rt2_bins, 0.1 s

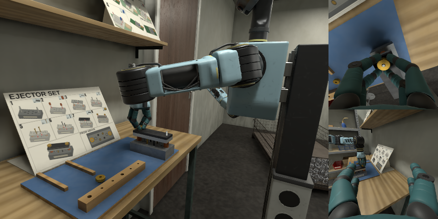R 473 -321 1157, 46 89 -7, 89 -46 2, 112, tips 19 -66 131, 19 66 131, -19 66 131, -19 -66 131. L 475 114 980, 0 0 -100, -42 -91 0, 10, tips 19 14 132, 19 -12 132, -19 -10 131, -19 8 132. Base. Camera 5 774 1226, 46 -87 -20, -88 -47 4

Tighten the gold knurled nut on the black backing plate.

0 128 128 128 128 128 128 0 128 128 128 128 128 128 128 128 128 128 128 128 128 128 128 128 128 128 234 128 128 128 128 128 128 128 128 128 128 128 128 128 128 128
